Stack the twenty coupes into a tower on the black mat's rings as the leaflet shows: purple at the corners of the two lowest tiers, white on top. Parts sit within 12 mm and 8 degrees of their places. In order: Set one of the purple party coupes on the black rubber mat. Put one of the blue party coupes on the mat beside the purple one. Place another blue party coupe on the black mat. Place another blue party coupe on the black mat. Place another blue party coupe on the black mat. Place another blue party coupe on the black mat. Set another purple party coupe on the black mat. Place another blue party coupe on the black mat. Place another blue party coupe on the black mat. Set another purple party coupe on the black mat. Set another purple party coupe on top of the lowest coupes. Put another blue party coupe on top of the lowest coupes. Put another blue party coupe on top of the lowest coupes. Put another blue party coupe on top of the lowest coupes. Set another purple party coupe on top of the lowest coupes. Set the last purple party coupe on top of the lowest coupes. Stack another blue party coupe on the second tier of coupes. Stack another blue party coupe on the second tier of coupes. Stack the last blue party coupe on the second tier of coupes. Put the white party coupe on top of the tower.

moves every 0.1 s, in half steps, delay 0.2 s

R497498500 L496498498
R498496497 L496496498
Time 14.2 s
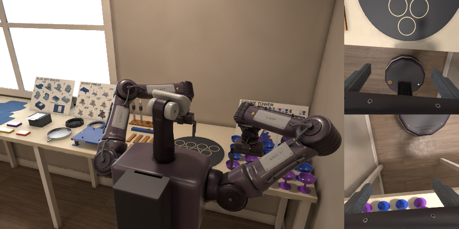C524 R578668477500600500406500533110e600588405 L512666547500600500594500467110e450589502

R498488497e499488506 L499490498e504492502
R496478498e499478506 L498480497e504482502
R497470500e499468506 L498470497e504472502
R498462497e499460506 L496462498e504466502
R499452498e498456504 L497454500e506460501
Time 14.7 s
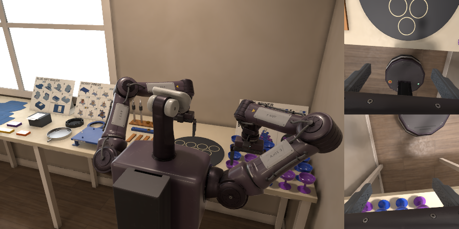C524 R578665477500600500406500533110e600585405 L512662547500600500594500467110e450587501

R496446498e495454504 L496446498e508458497
R496452498e496456505 L496450498e506460498
R497458500e498458507 L496458498e506462501
R497460500e499460506 L499462498e507464502
R497460500e499460506 L499460498e506464501
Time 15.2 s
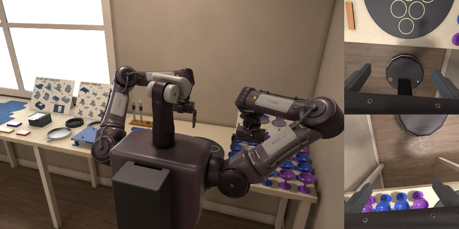C524 R578651477500600500406500533110e600572404 L512648547500600500594500467110e450573501

R498460497e499460506 L497460500e504464502
R498458497e499458506 L496460498e504462502
R496456498e499456506 L496458498e504462502
R496460498e500458507 L496458498e504462502
R497460500e499458506 L496460498e506462501
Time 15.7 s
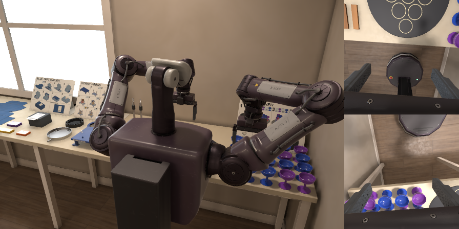C524 R578639477500600500406500533110e600560404 L512637547500600500594500467110e450562501

R497460500e498458507 L498462497e506464501
R499458498e499458506 L498460497e506464501
R498458497e499458506 L496458498e506462501
R496458498e499458506 L496458498e506462501
R496460498e500460507 L496460498e505464504
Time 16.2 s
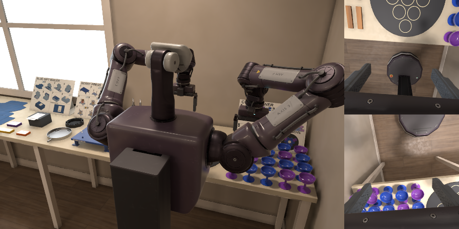C524 R578629477500600500406500533110e600551404 L512627547500600500594500467110e450553501

R496460498e500458507 L496460498e505464504
R496458498e498456507 L497458500e506462501
R499458498e498456507 L499458498e506462501
R499458498e499458506 L498458497e506462501
R496460498e500460507 L496462498e504464502
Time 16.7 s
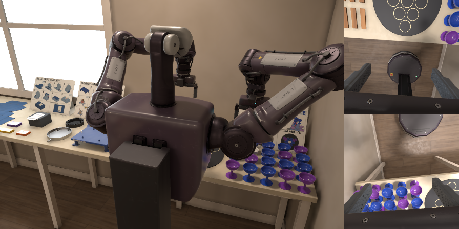C524 R578617477500600500406500533110e600538404 L512614547500600500594500467110e450539501

R496468498e502462509 L496470498e504466505
R496478498e502470509 L496480498e502476506
R496488498e500484507 L496490498e504490505
hold
hold
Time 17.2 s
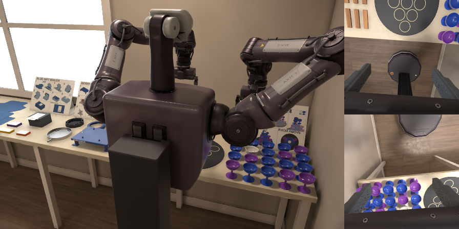C524 R578610477500600500406500533110e600530405 L512608547500600500594500467110e450531501

hold
hold
B502500500
B507501500
B514503500
R498500504 B520504501
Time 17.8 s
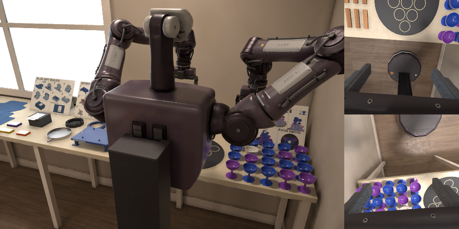C524 R578610477500600500406500533110e601529406 L512607547500600500594500467110e450531503

B526505501
B532506501
L497498500 B537507501
B541508501
B543509501
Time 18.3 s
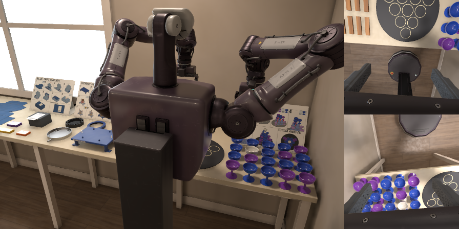C524 R580610492500600500406500533110e603529423 L514608562500600500594500467110e453531519

B545509501
B546509501
B547509501
B546509501
B544508501
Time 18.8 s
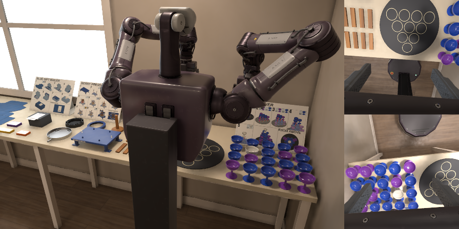C524 R583610515500600500405500533110e606529443 L516607584500600500595500467110e455531539

B540508501
B537507501
B533506501
B527505501
B521505500
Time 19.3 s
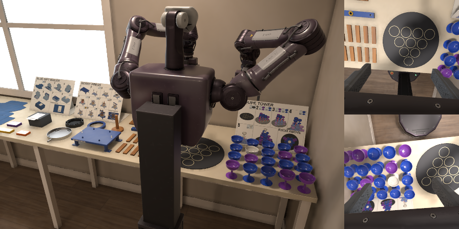C524 R586610542500600500405500532110e610530470 L520607610500600500595500468110e458531566

B515503500
B509502500
hold
hold
hold
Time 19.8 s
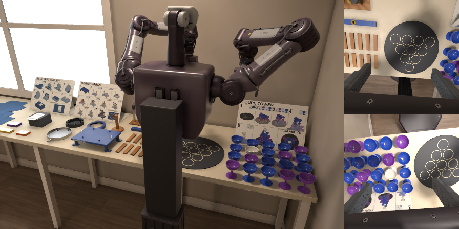C524 R587610551500600500405500532110e611530478 L521607620500600500595500468110e459531573

hold
hold
hold
hold
hold
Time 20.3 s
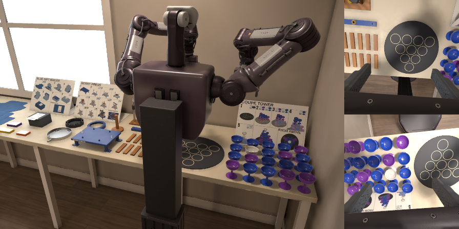C524 R587610550500600500405500532110e610529478 L521607619500600500595500468110e459531573

hold
R506506478500500500486 L482510499
R518516461500498500500e507510470 L465526507
R530524444500496500500e504514446 L447540516
R538530428500492500500e498516428 L432548520
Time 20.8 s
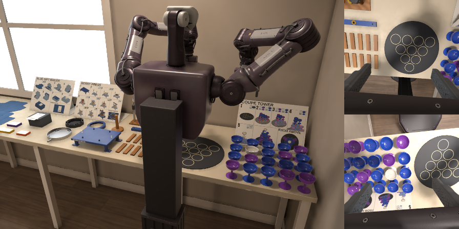C524 R589611548500600500405500532110e612531474 L518609620500600500595500468110e456532575

R541534418499488498500e486514420 L425554520
R542536414500484497500e473510420 L423558519
R544536413500484497500e466508420 L422558520
R545536415499484498500e464512427 L423556521e449540519
R545536415499482498500e463518432 L423560521
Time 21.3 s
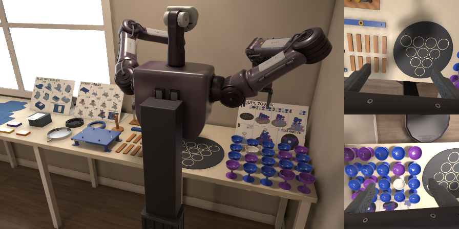C524 R599620530499600500403499523096e609536455 L502623625500600500595500468110e443537578

R545536415499482498500e462518438 L423560521
R547538413499482498500 L423558521e454544513
R545542415499484498500e460514455 L425556520e451550512
R542548420499484496500e473522462 L423558521e456552509
R540556424499482496500e483528468 L425558520e461548505
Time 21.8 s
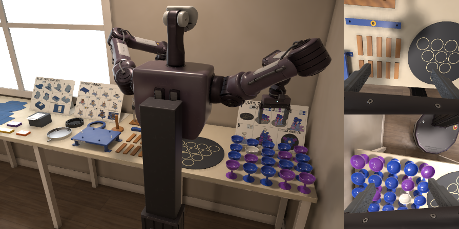C524 R613632504499600500400499504096e595542432 L479641632500600500595500468110e426550582

R535568430499482498500e494528476 L430554521e467546503
R528578438499484498500e504520489 L438546518e473540501
R519588453499484498500 L454534513
R510594467499482498500 L470522508
R504596489499482498500 L485510504e496514501
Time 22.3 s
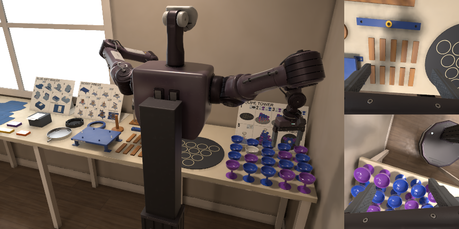C524 R622649487499600500401499489096e593547426 L461655637500600500595500468110e417560583

R499594511499484498500e569530540
R495578542500484497500
R493560569500482497500
R493536589500482500500
R493518596500484500500
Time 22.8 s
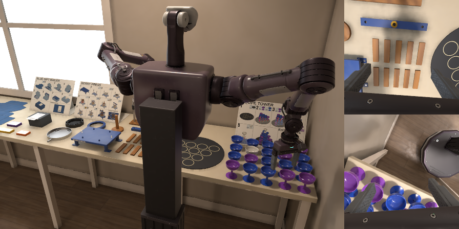C524 R622674488500600500404500473096e608555435 L457658639500600500595500468110e415563582

R502510597502484499500
R514512590502482499500
R540526562500484500500
R565542528500484500500
R575546495502488499500 L499498496
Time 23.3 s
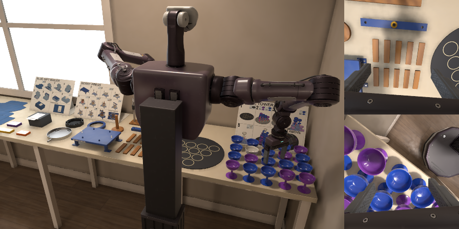C524 R623682515500600500410500457096e625573451 L457658639500600500595500468110e415563582

R568540473502492499500
R550528469
R529518475
R513506487
R502500496499500498500
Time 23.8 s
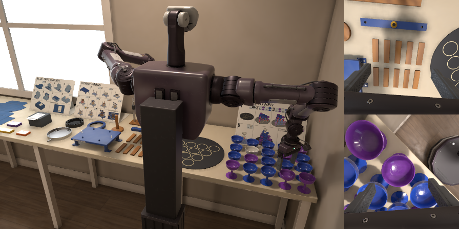C524 R641693515499600500415500448096e627578456 L458658639500600500595500468110e415563582

hold
hold
hold
hold
R498496497 L496498495
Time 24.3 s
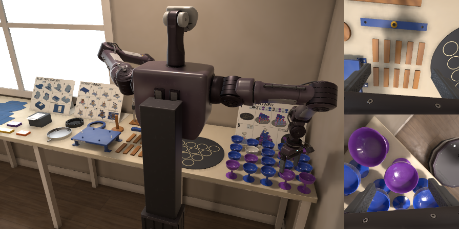C524 R643694513500600500415500448096e627578456 L457658639500600500595500468110e415563582

R495496496 L496498495
hold
L496498498
hold
hold
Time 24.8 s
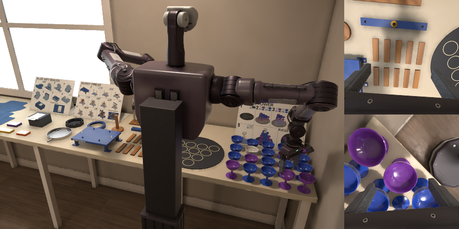C524 R642694513500600500414500448096e627578456 L457658638500600500595500468110e415563582

R500516500
R500532500
R500542500
R502542499500500500470
R499534498
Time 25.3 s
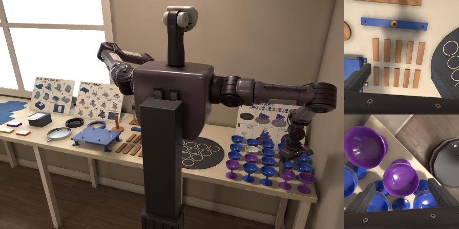C524 R643699513500600500414500448096e628580458 L457658638500600500595500468110e415563582

R497520500
R498508497
hold
hold
hold
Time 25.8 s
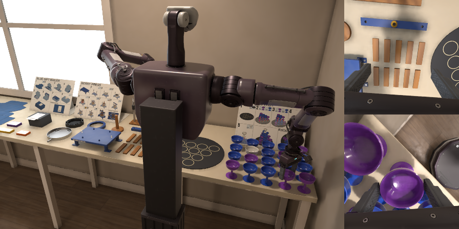C524 R643706513500600500414500448073e629584461 L457658638500600500595500468110e415563582

hold
R497498500500500500492
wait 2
R499482498
R499462498
R499440498
R497422500
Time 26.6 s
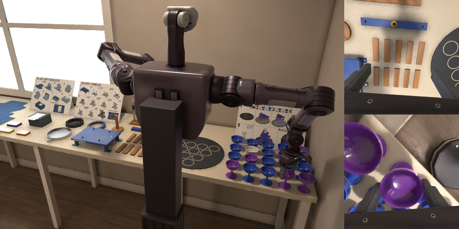C524 R643703513500600500414500448071e628582459 L457658638500600500595500468110e415563582

R490408503
R479402511
R458414527e494494482
R440434544
R429464555
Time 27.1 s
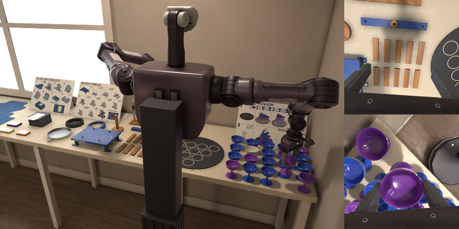C524 R641682515500600500414500448071e626574453 L457658638500600500595500468110e415563582

R420488559
R415502563
R414510562
R415510560
R414510559
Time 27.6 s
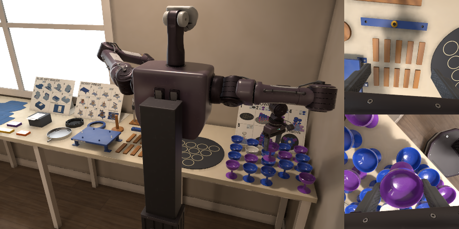C524 R621674530500600499414500448071e629581461 L457658638500600500595500468110e415563582

R410510554e504552588
R408512551e500532596
R407510546e496518599
R405510540e489514600
R401510536501500502500e480508601
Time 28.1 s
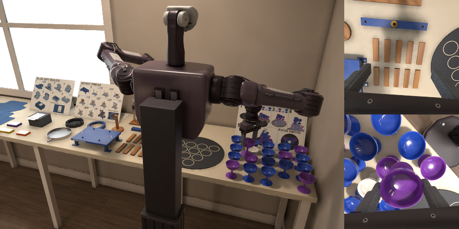C524 R597677546500600500414500448071e631595484 L457658638500600500595500468110e415563582

R400510531e474496604
R400510524e465488605
R398510518e455484605
R397510514e445476606
R397510514e432470605
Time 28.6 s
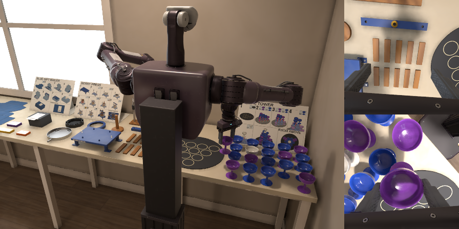C524 R569680556500600500414500448071e625595512 L457658638500600500595500468110e414563582

R397510511e423462600
R399510510e418476586
R400516511e415506570
R403526509
R419540507
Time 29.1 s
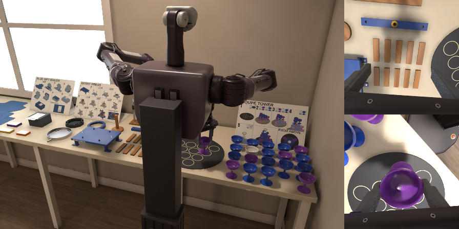C524 R541684561500600500414500448071e605588540 L457658639500600500595500468110e414563582

R439552506
R468550502
R493538498
R500518497
R503504498
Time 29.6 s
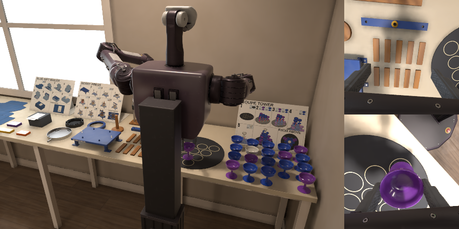C524 R521697563500600500414500448071e587598550 L456658639500600500595500468110e415563582

hold
hold
hold
hold
L502498496
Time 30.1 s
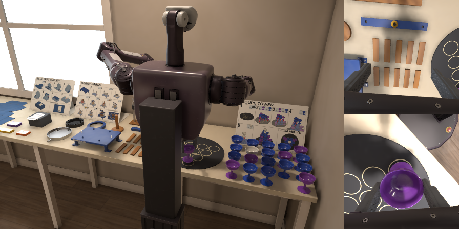C524 R521698563500600500414500448071e587599550 L457658638500600500595500468110e414563582

R505500496
hold
hold
R500498497
hold
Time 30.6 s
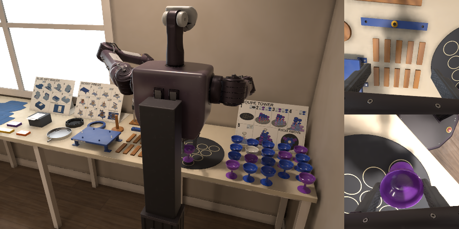C524 R521698563500600500414500448071e587599549 L457658638500600500595500468110e414563582

R500504497
R500518497502500499500
R500524497
R500520497
R502512496500500500510e494500502
R502504496500500500509
R502500499
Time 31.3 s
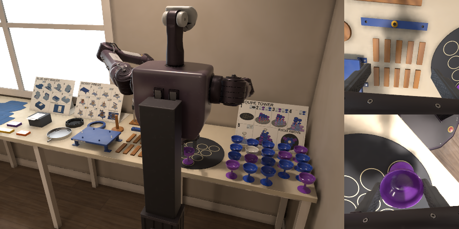C524 R521703563500600500414500448071e586601550 L457658638500600500595500468110e414563582

hold
hold
hold
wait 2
R500482497
R505464496
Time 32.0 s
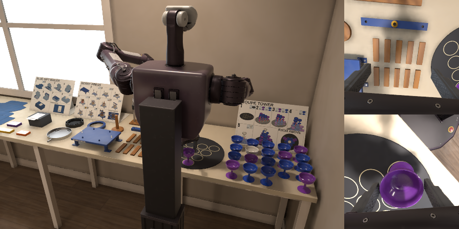C524 R521704563500600500414500448080e585601550 L457658638500600500595500468110e415563582

R520454490
R540452479500500500516
R565462470
R586478461e577476456
R594492458e580476446
